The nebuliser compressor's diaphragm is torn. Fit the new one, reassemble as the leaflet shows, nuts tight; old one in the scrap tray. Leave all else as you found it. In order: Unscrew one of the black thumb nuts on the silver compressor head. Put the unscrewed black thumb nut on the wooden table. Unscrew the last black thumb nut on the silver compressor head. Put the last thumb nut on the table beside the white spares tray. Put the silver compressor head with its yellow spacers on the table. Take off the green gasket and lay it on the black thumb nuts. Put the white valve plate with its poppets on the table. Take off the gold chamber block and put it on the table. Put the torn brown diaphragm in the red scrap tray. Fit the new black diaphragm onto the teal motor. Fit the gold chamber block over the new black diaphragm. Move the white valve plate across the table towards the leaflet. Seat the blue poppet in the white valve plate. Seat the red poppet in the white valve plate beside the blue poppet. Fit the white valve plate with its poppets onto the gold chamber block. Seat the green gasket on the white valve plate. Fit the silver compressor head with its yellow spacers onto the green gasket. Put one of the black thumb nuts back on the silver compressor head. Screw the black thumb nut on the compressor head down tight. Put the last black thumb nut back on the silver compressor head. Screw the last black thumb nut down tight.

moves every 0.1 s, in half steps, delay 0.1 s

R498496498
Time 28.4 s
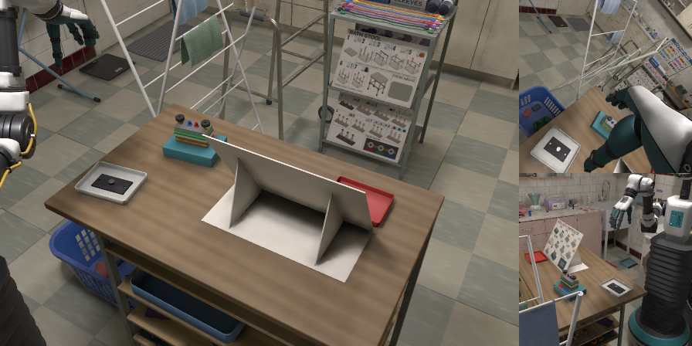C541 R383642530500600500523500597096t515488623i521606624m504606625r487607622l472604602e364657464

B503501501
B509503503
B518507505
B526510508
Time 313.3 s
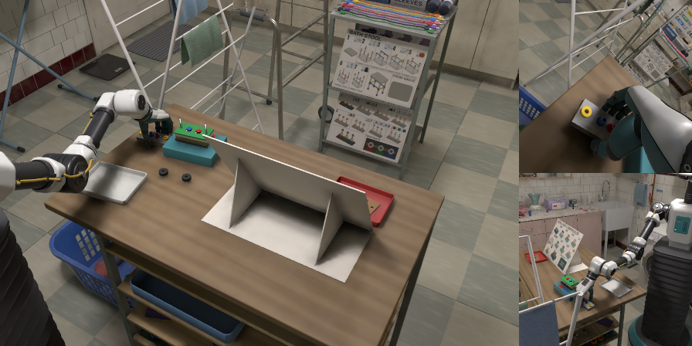C541 R412743580500600499537500593049t515515624i521580625m504577625r487577621l473579610e377698482

Rt500504500i500495500l500499500
hold
Rt500505500r500496500l500496500
Rt501516497i499493499m500496499r500498500
Rt502526494i499488498m500493498r500497499
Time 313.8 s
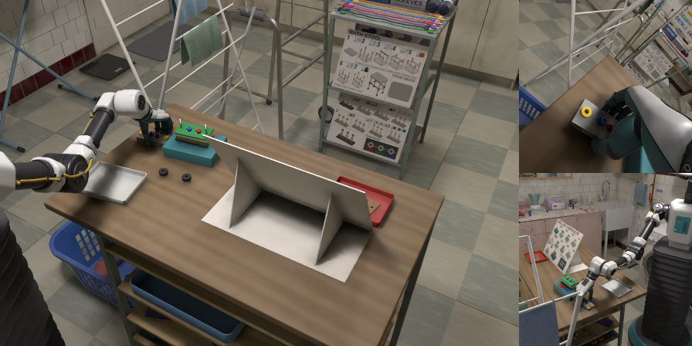C541 R412743580500600500537500593044t515517625i521575625m504575625r487575622l473576609e377698482

Rt502528493i499487497r500496499l500499500
Rt501528493i500484497m500490498l500496500
Rt501525494i500485497
Rt500522495i500488498m500491498r501497500
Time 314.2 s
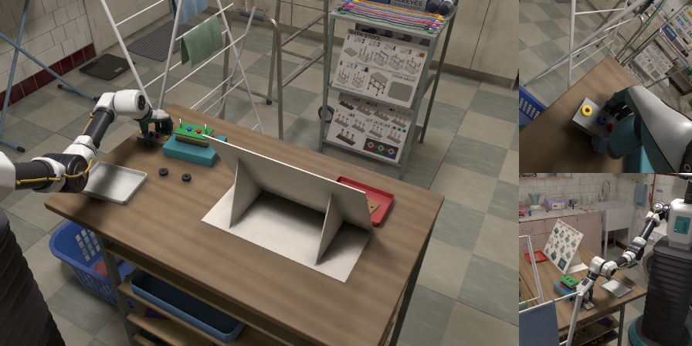C541 R412743580500600500537500593041t516519624i521575625m504575625r487574621l472573609e377698482

Rt500517497i500491499m500494499r501498500
Rt499512498i500493499m501495499
Rt499509498i500494499m501496499
R498492498t498506499i500496499m500497499r500499500
R498482498t498505499i500497499
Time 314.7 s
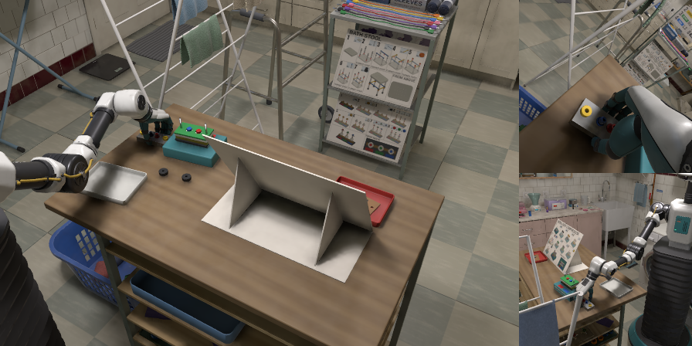C541 R412743580500600500537500593042t516518624i521574625m504574626r488574622l472570609e377698482

R500462498t499508499i500497500m500497499
R502436498t500513498i500494499m500496499r500498500
R509412493t501520497i500491499m500494499
R523394488t501520496m500494498r500497499
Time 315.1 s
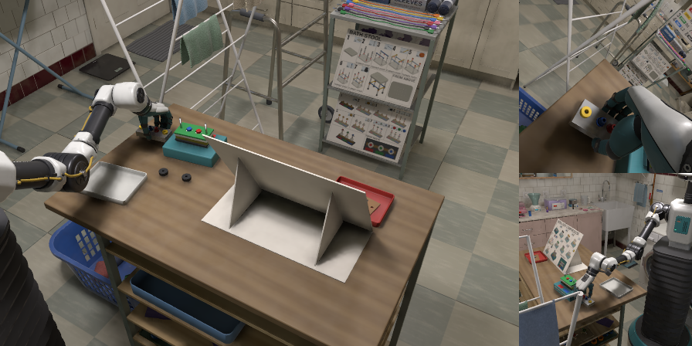C541 R413735580500600500537500593042t515517624i521574625m504574626r488574622l472570609e378698482

R539390481t501517497i500492499
R552396476t500512498i500493499m501495499r500498499
R568418469t499509498i500495499m501496499r500499500
R585444463t499507499i500496499m500497499
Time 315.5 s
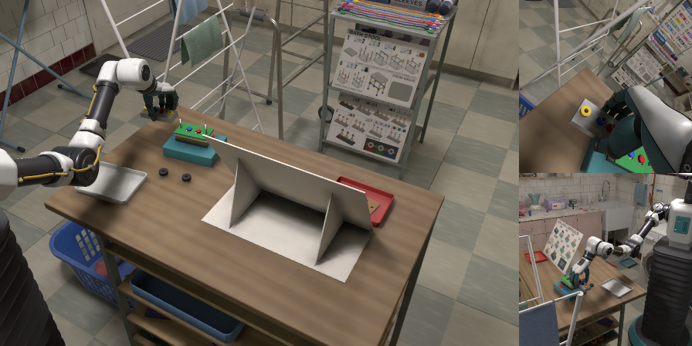C541 R421715576500600500537500593042t516518625i521574626m504574626r487574621l472570609e384694483

R597470456500498500500t499506499i500497499
R607486451t500508499
R597492454t500513498i500494499m500495499
R576492466t501520497i500491499m500494499r500498500
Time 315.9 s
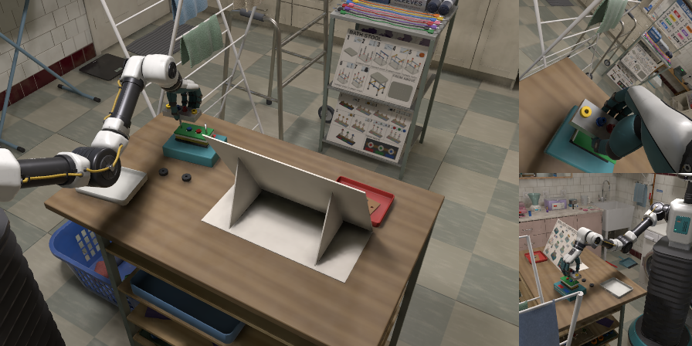C541 R442710567500600500536500593042t515517624i521574625m504574625r487574622l472570609e398691479

R544494478t501522495i500490498m501493498r500497499
R519494488t500520496
Rt500515498i499492499m500494499r500498499
R496494498t499511498i499494499m500495499r500499500
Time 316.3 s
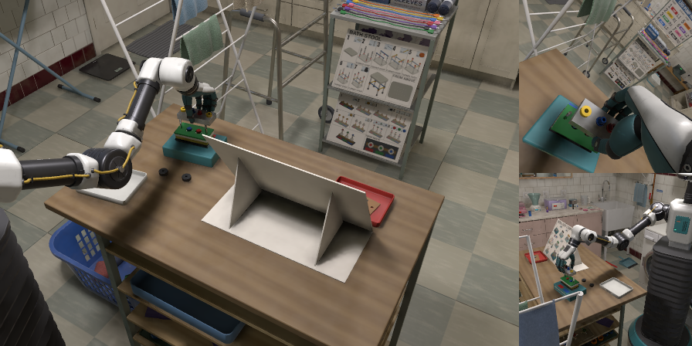C541 R451710563500600500536500593041t515518625i521574625m504574625r487574621l472570609e405689475

Rt499509498i500495499m500496499
Rt499506499i500496500
R492498501500498500500t500506499i500498500m500497499r500499500
R486500501500498502500t500510499i500496500m500496499
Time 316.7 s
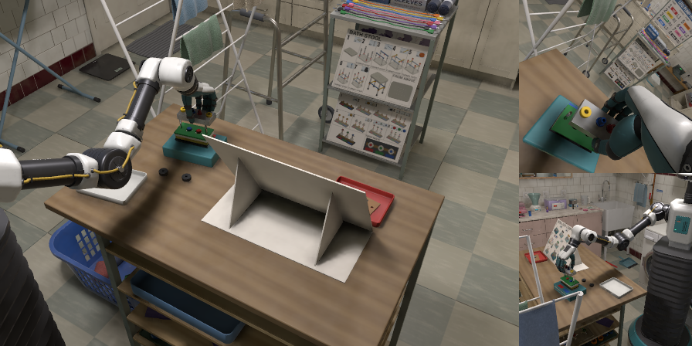C541 R451710563500600500536500593042t515517624i521574625m504574625r487574622l472570609e405689475

R480502504500498502500t500513498i500494499
R480504504502496502500
R486504503t500511498i500495499
R494502500t500509499i500496499
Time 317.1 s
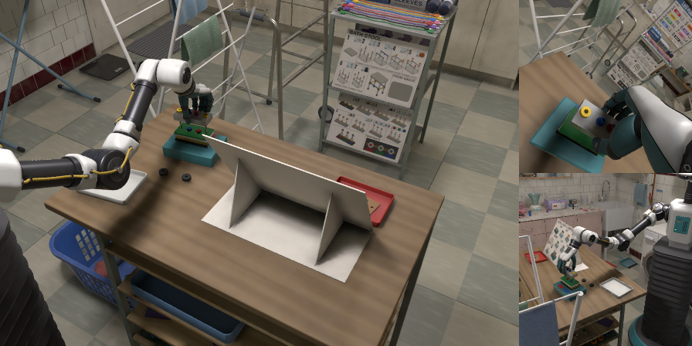C541 R447712565499600500534500594042t515517624i521574626m504574626r487574622l472570609e404690475

R496502498
R498506496
R498506496t500512498i500495499
R498502498t501513498i500494499m500495499r500498500
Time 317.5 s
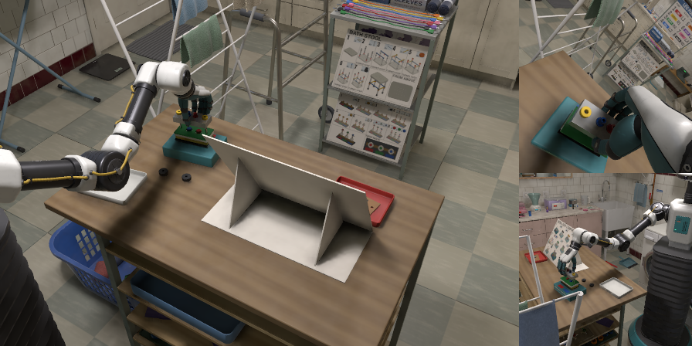C541 R447714565499600500533500594042t515517625i521574625m504574626r487574622l472570609e404690475

Rt501514498
hold
Rt500513498
Rt500511498
Ri500495500m501496499
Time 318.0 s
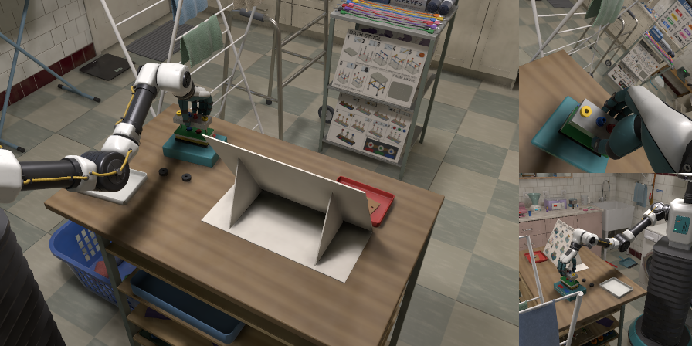C541 R447714565499600500533500594042t515518625i521574625m504574626r487574622l472570609e404691475

R498498496t499509499
R498506496
R498516496i499496499
R498526498t500507499i499497499m500497499
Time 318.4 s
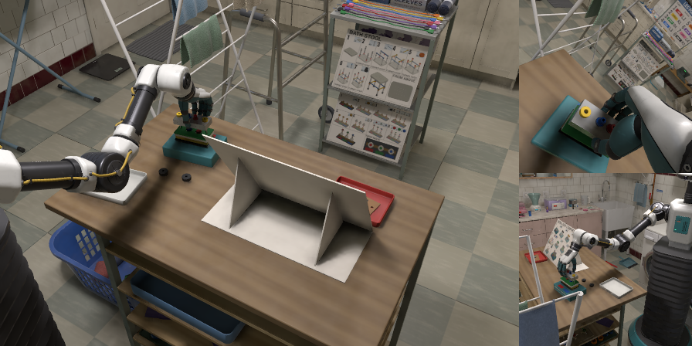C541 R447716565499600500533500594042t515517625i521574626m504574626r487574622l472570609e404691475

R498530498t500506499i500498499
R498522498i500498500
R496512498t500503500i500499500m500499500r500499500
R496502498500500500500t500501500i499500500m500500501r500501500
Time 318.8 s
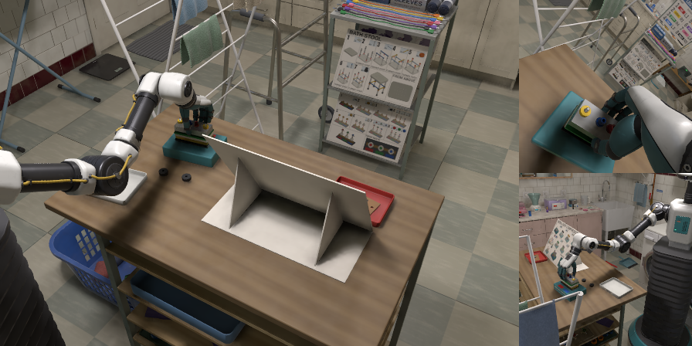C541 R447722565499600500533500594043t515517625i521575625m504574625r487574622l472570609e403693474

Rt500498500i500502500m500502500r500503500l500502500
Rt500496500i500504500m500504500r500505500l500505500
Rt500493500i500507500m500509499r500508500l500514500
Rt500496500i500506500m500507500
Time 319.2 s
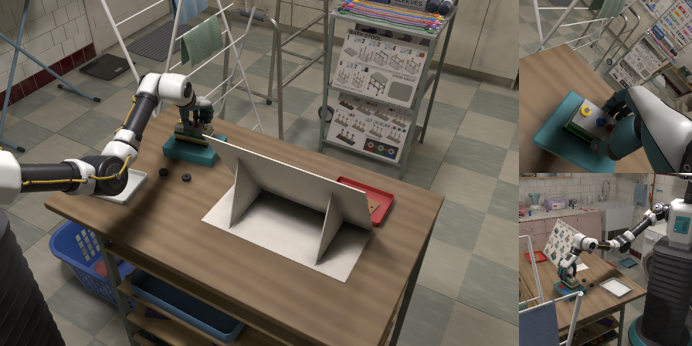C541 R447722565499600500533500594049t515514625i521578625m504577626r487578622l472574609e403693474

Rm500504500l500508500
hold
Rt500501500
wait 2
R498484498
R498468498
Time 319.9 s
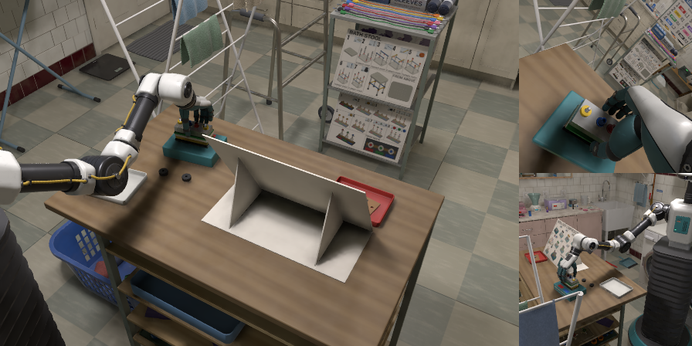C541 R447722565499600500533500594056t515511625i521582625m504583626r487583622l472585609e403693474

R498446498500500498500
R498436496
R498442496500500498500
R498456498
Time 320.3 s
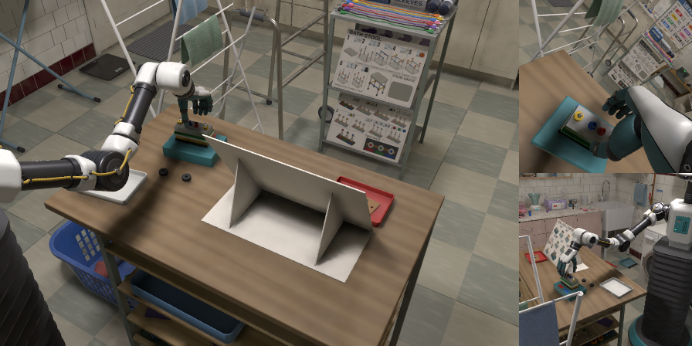C541 R447712565499600500533500594056t515511625i521582625m504583626r487583622l472585609e404691475

R498476498
hold
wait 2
Rt500497500i501503501m500501500r500499499
Rt500490500i501511501m500507500r501485495l501493500
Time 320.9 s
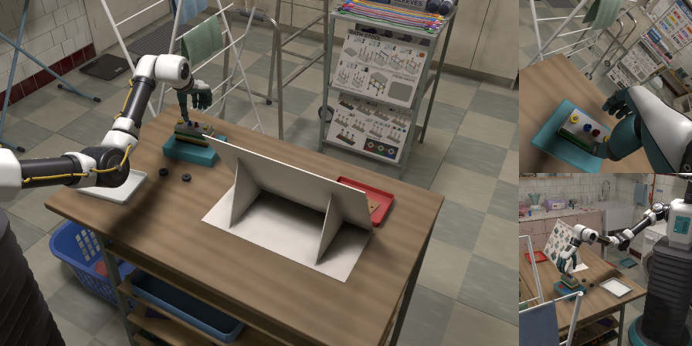C541 R447709565500600500533500594056t515511625i521582625m504583626r487583622l472585609e404689476

Rt500482500i502517500m501515501r502465478l504473494
Rt500481499i502516499m502520500r502462459l507455471
Rt500487498i502512498m502516499r501476452l505465456
Rr500492470l502485460
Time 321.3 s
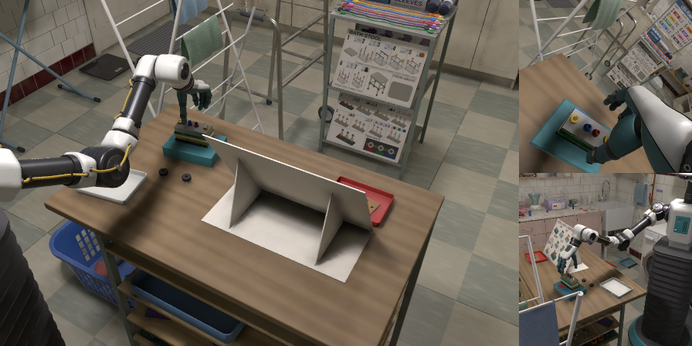C541 R447709565500600500533500594090t515494625i523600626m505598627r489548598l477554601e404689476

Rt500497499r501499491l500499481
Rr501500498l500501493
R498496494t500505501i500494501m500494500r501500497l501501497
R496498474500506500500t500516502i500488501m500488500
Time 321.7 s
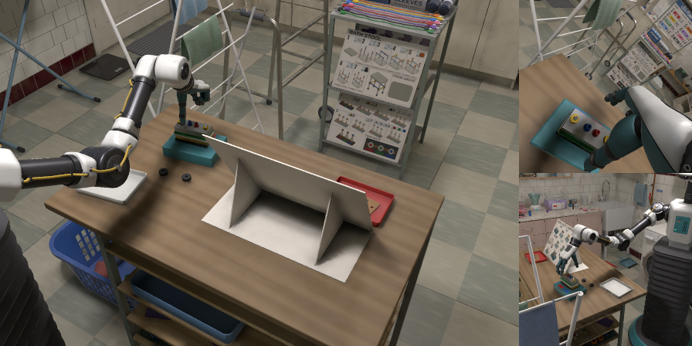C541 R447709565500600500533500594096t515488623i524605625m506606625r490540570l478539562e404689476

R494498450500512500500t500516501m500488500r500500498
R489500417500518498500t500512500i500494499m500488500
R486504393500522500500t500509500i500493499m500488500
R485520387500522500500t500513500i500491500m500488500
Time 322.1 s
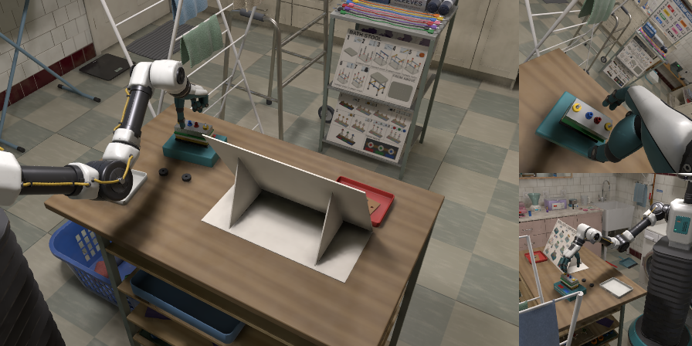C541 R446709556500600500540500591073t515505625i524592626m506592625r490540566l479539560e407696468

R488540397498520500500t500512500i500490500m500488500
R490572421498516502500t500510500i500489500m500488500
R492594446498512502500t500502500i500489500m500495500
R493600466500508500500t500502500i500495500m500496500
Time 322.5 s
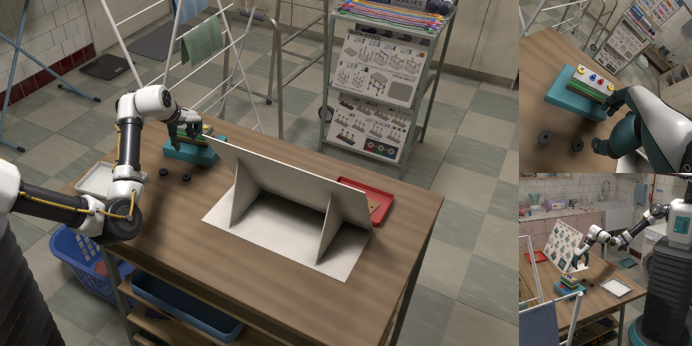C541 R444718535501600500553500585045t515518625i524580626m506577625r490540566l479539560e415704444

R494586478500506500500t500502499i500498499
R497550486t501517496i499493498m500490497r500501498l500500498
R498516494t500507499i500495499m500497499r500500499l500500499
Rt501518495i499489498m500491497r500500498l500500498
